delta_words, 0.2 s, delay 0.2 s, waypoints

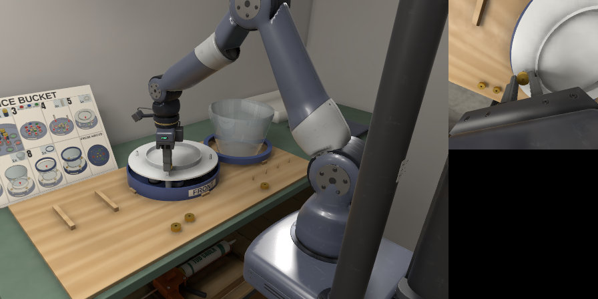R -141 466 882, 0 100 0, -6 0 100, 24. Base. Camera 583, 2 42 91, 100 -4 0

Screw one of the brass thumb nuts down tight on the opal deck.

R right 1 down 8 away 1 tipaway 0 close 24 B499500500
